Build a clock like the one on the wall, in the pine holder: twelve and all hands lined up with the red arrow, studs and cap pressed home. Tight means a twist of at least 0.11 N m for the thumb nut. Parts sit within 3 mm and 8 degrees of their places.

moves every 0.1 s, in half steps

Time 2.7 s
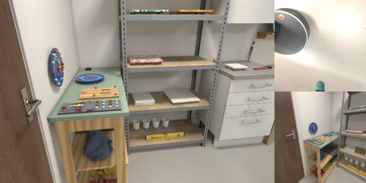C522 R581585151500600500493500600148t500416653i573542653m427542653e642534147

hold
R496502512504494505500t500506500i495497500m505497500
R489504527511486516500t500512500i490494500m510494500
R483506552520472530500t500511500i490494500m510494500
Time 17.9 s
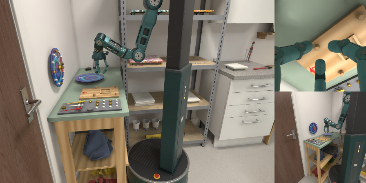C522 R435585557501600500550499413030t500477653i520512653m480512653e504553552

hold
hold
hold
R496502505
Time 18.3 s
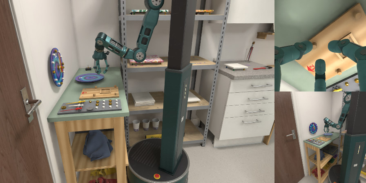C522 R437584555500600500550500414030t500477653i520512653m480512653e504553552

hold
hold
hold
R502498501
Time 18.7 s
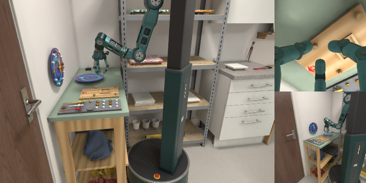C522 R437584555500600500550500414030t500477653i520512653m480512653e504553552

R493492515502500501500
R483482535505500504500
R473470562510498507500
R466458585513496510500
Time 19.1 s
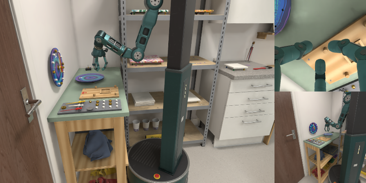C522 R433580563497600504551505414030t500477653i520512653m480512653e502553553

R462450597516498509500
R459450600516498509500
R458448601516496509500
R458450601516498512500
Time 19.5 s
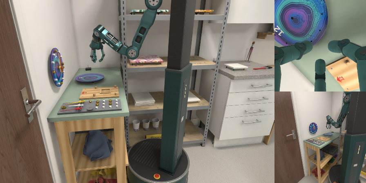C522 R423568588489598516552519417030t500477653i520512653m480512653e495550559

R458450601516498512500
R458448601517496511500
R459448600517496511500
R459450600514498511500
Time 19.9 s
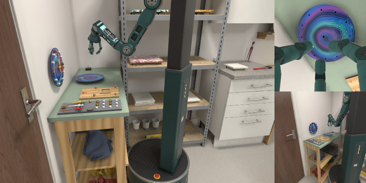C522 R414558608482595526552531421030t500477653i520512653m480512653e487546566

R458450601514498511500
R458450601516498512500
R458450601516498512500
R458448598517496511500
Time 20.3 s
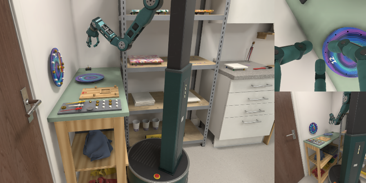C522 R404545634474589537550545426030t500477653i520512653m480512653e479539577

R459448600517496511500
R458450601516498512500
R458450601516498512500
R456450600516496512500
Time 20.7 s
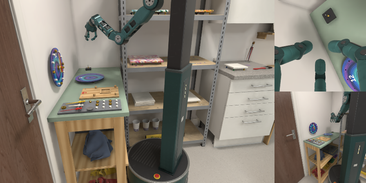C522 R394533657466582546548557433030t500477653i520512653m480512653e473529588

R456450600516496512500
R459450600516498512500
R460452595514498511500
R461456588514496511500
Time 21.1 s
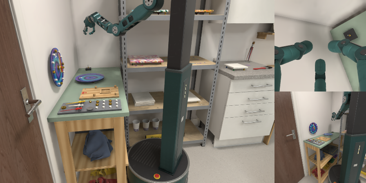C522 R385522679459574554544568441030t500477653i520512653m480512653e468515599

R469466567511498508500
R480478543508498506500
R489490517
hold
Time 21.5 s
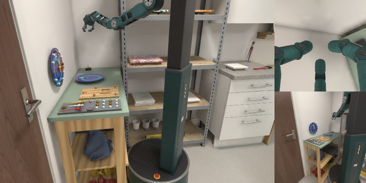C522 R382518687456569557543572445030t500477653i520512653m480512653e466504605

R498500499
hold
hold
hold
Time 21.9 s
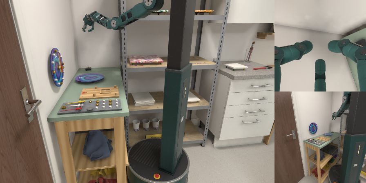C522 R381518687456569557543572445030t500477653i520512653m480512653e465504605

R501504498
R501512498e500512500
R500520500e500522500
R500528500e500528500
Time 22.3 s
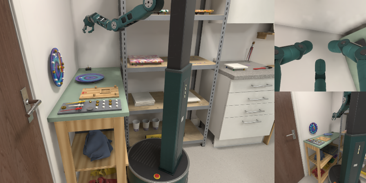C522 R382521687456569557543572445030t500477653i520512653m480512653e466507605

R500534500e500532500
R500540500e500536500
R500546500e500540500
R500542500e500540500
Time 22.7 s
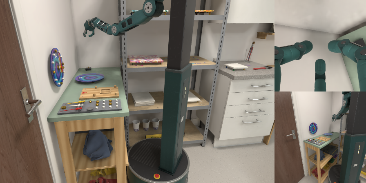C522 R382529687456569557543572445030t500477653i520512653m480512653e466515605

R500540500e500540500
R500538500e500540500
R500538500e500540500
R500542500e500540500
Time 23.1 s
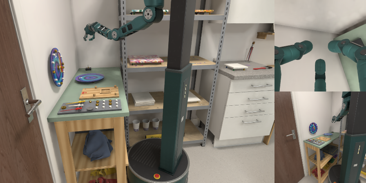C522 R382540687456569557543572445030t500477653i520512653m480512653e466524605

R500540500e500538500
R500538500e500538500
R500538500e500540500
R500538500e500540500
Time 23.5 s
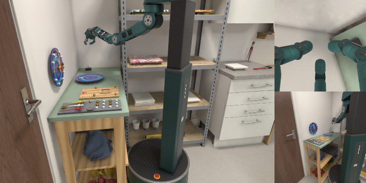C522 R382549687456569557543572445030t500477653i520512653m480512653e466532605

R500540500e500540500
R500540500e500540500
R500540500e500540500
R500540500e500540500
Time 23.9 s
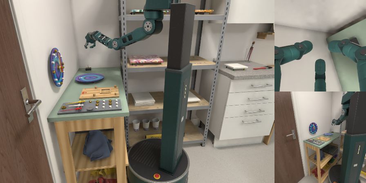C522 R382557687456569557543572445030t500477653i520512653m480512653e466541605

R500540500e500540500
R500538500e500540500
R500540500e500542500
R500542500e500544500
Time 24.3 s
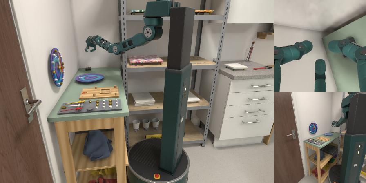C522 R382565687456569557543572445030t500477653i520512653m480512653e466550605

R500544500e500544500
R500542500e500542500
R500540500e500542500
R501542498e500544500
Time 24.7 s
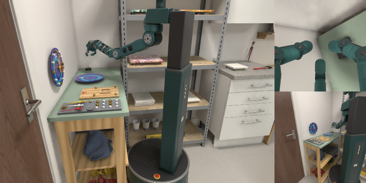C522 R382576687456569557543572445030t500477653i520512653m480512653e466560605

R501544498e500542500
R498538499e500538500
R498538499e499538502
R500540500e500540500
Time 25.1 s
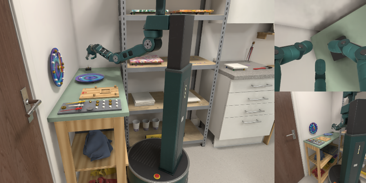C522 R382585687456569557543572445030t500477653i520512653m480512653e466569605

R500542500e500540500
R500540500e500540500
R500534500e500538500
R500528500e499536502
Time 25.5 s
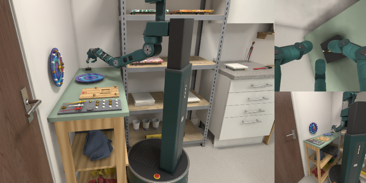C522 R381593687456569557543572445030t500477653i520512653m480512653e466578605

R500520500e499528502
R500512500e500516500
hold
hold
hold
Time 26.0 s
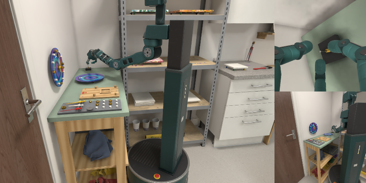C522 R381595687456569557542572445030t500477653i520512653m480512653e465582605

hold
R493510500508502506500t500503500i497498500m503498500
R483518499515504514500t500507497i491495496m509495496
R476524495517502513500t500502500i498499500m502499500
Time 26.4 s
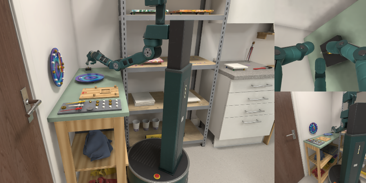C522 R379597687453562563537578450020t500481651i515509651m485509651e465583604

R481526495511500508500t500507497i491495496m509495496
R490528500t500513494i484491491m516491491
R495526506t500499501i502501501m498501501
R497524508
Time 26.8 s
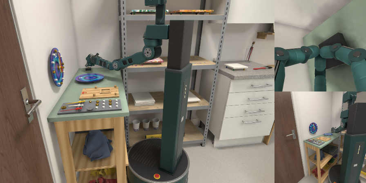C522 R377603687451559564535581453007t500487650i509505649m491505649e464582603

R498522506
R498518503t500496501
R499510502i502501501
Rt500499500
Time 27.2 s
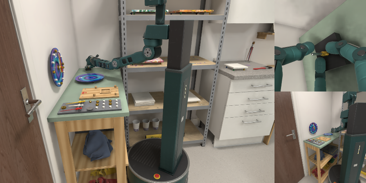C522 R376607688451559564535581453022t500480652i517510652m484509652e463579604

R502502501
hold
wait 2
Rt500504500i496498500m503498500
hold
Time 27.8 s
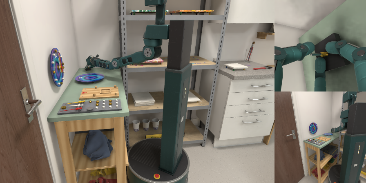C522 R376607688451559564535581452020t500482652i516509653m484509652e463579604

Rt500504500i496497500m504498500
Rt500501500i499499499m501500500
Rt500508496i490494494m510494494
Rt500517491i479488486m521488486
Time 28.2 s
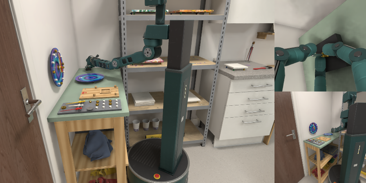C522 R376607688451559564535581452008t500487651i510506650m489506650e463579604

Rt500515492i482490488m518490488
Rt500512493i482490487m519489487
Rt500510494i479488485m522487484
Rt500511493i477487482m525486481
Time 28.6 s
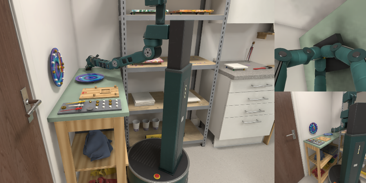C522 R376606688451559564535581452002t500493647i508505649m490506649e463579604

R503504500498500499500t500513492i474486479m528485478
R506504495495500496500t500514491i473485477m529484476
R511502488490502493500t500513492i472485477m529484476
R512502484487500490500t500513492i476486480m525486480
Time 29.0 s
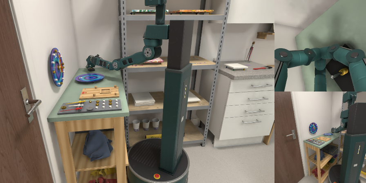C522 R378607687454563562537577449000t500496646i505503647m495503647e464582603

R512498481487498490500t500513492i477487482m523487481
R517498478484500488500t500490507i507504505m494503505
R511498483487500490500t500495504i499499500m502499500
Rt500490505i505503503m495503503
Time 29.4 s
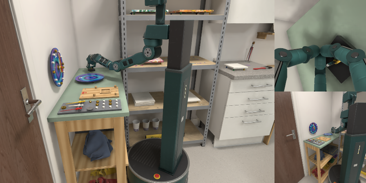C522 R381607683459572555543569442002t500490650i508505650m492505651e465585602

Rt500496502
R500500500 B500500500
R505498494495500496500
R513498483487500490500
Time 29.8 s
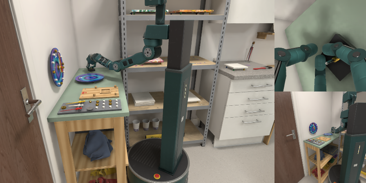C522 R381607681460575553544566439010t500486652i511506652m489507652e465585602

R518498473482498484500
R521500469476498482500
R523498467475500481500
R524498468475500481500
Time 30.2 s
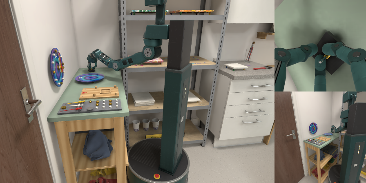C522 R387607674471588538553548430010t500486652i511506652m488507652e464583602

R524498468475500481500
R524500468475500481500
R523498470475500481500
R521500473476500482500
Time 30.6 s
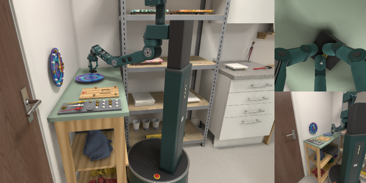C522 R391607668483596523558529424010t500486652i511507652m488507652e462577604

R516500479481500485500
R511500486487500490500
R506498492494500495500
R504500498
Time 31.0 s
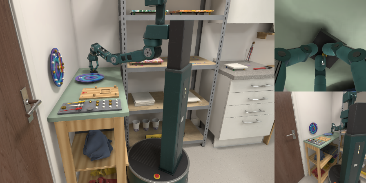C522 R394607664491599513560516421011t500486652i511507652m488507652e461572605

hold
R500500500
Rt500499500i502501500m499501500
Rt500494500i505503500m495503500
hold
Rt500496500
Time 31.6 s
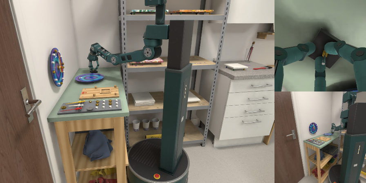C522 R394607664491599513560516421020t500481652i515509652m484509652e461572605

hold
R502500497
R505500494
R505502494
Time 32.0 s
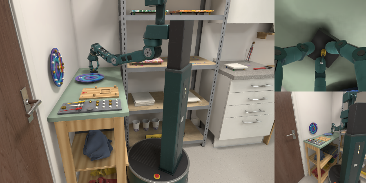C522 R395607663490599513559516421022t500481652i516509652m483510652e462573605

R505500494
R504500495
R502500497498500499500
hold
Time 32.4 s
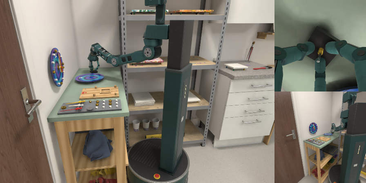C522 R396607662491599512560515421022t500481652i516509652m483510652e462575604

hold
Rt500501500i499500500m501500500
Rt500505500i496498500m504498500
hold
Rt500505500i496498500m504498500
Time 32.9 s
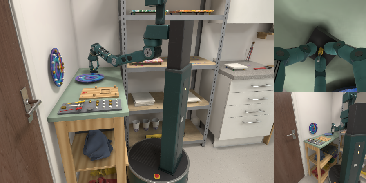C522 R396607662491599512560515421015t500485652i513508652m486508652e462574605

Rt500505498i493496497m507496497
Rt500500501i499500500m501500500
Rt500504498i495497497m505497497
Rt500509495i489493493m512493493
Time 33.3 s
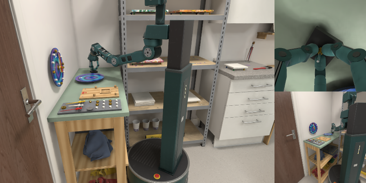C522 R396607662491599512560515421008t500487652i510506651m489506651e462574605

Rt500499500i501501501m499501501
Rt500497502
Ri504502503m496502503
Ri502501502m498501502
Rt500505500i497498500m504498500
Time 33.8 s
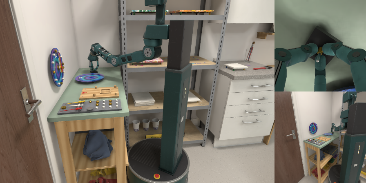C522 R396607662491599512560515421011t500486653i512507653m488507653e462574605

Ri495497500
Rt500506499i495497499m506497499
Rt500502499i498499499m503499499
Rt500508496i490494494m510494494
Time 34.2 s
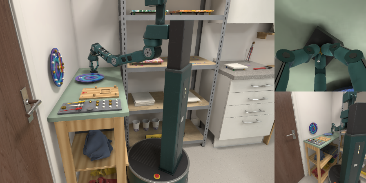C522 R396607662491599512560515421005t500490653i509505653m490505654e462574605

Rt500514492i483490488m517490488
Rt500517490i480488485m521488485
Rt500516491
Rt500515491
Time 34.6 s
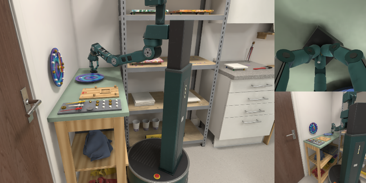C522 R396607662491599512560515421002t500491652i508505652m492505652e462574605

hold
R500492500i481489487
R500482500
R500474500
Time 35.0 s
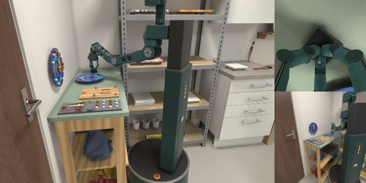C522 R396606662491599512560515421002t500491652i508505652m492505652e462573605

R500474500
R500480500
hold
hold
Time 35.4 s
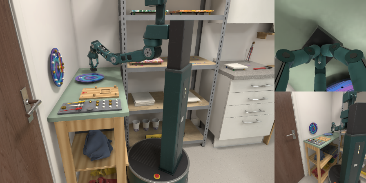C522 R396602662491599512560515421002t500491652i508505652m492505652e461571605

hold
R500498500
R500492500e500494500
R500482500e500484500
R500474500e500476500
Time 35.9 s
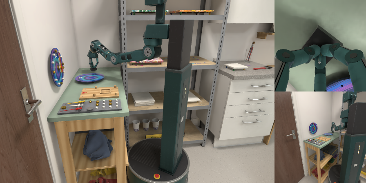C522 R396601662491599512560515421002t500491652i508505652m492505652e461570605

R500468500e500470500
R500462500e500466500
R500460500e500464500
R500466500e503466500
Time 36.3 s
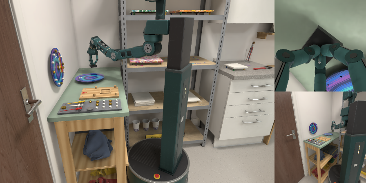C522 R396592662491599512560515421002t500491652i508505652m492505652e461562605

R500462500e501462498
R500462500e503462500
R500458500e503462500
R501462498e500466500
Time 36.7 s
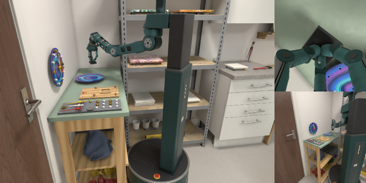C522 R396583662491599512560515421002t500491652i508505652m492505652e461554605

R500468500e503468500
R500466500e501466498
R500464500e501464498
R500460500e500462500
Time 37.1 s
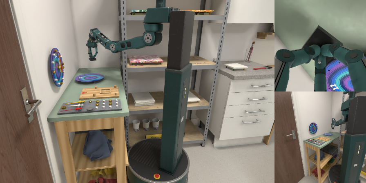C522 R396576662491599512560515421002t500491652i508505652m492505652e461546605

R500464500e501464498
R500464500e503466500
R500468500e503468500
R500466500e503466500
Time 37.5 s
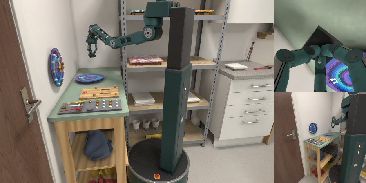C522 R396569662491599512560515421002t500491652i508505652m492505652e461538605

R500460500e500462500
R500464500e503466500
R501466498e501468498
R500464500e503464500
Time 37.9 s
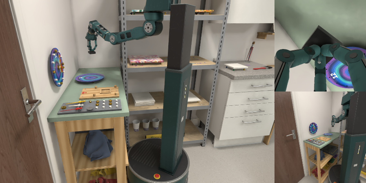C522 R396561662491599512560515421002t500491652i508505652m492505652e461530605

R500462500e500462500
R500462500e500464500
R500466500e500468500
R500470500e503470500
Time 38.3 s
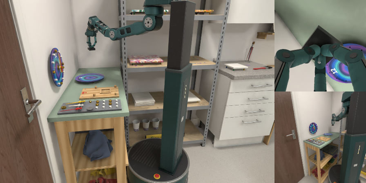C522 R396552662491599512560515421002t500491652i508505652m492505652e461522605

R500466500e503466500
R500462500e503464500
R500462500e500464500
R500468500e500468500
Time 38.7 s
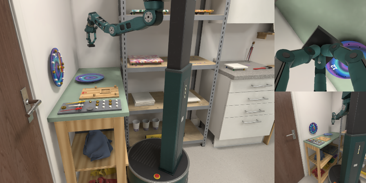C522 R396544662491599512560515421002t500491652i508505652m492505652e461515605

R500468500e503468500
R500464500e501466498
R500464500e503466500
R501464498e500466500
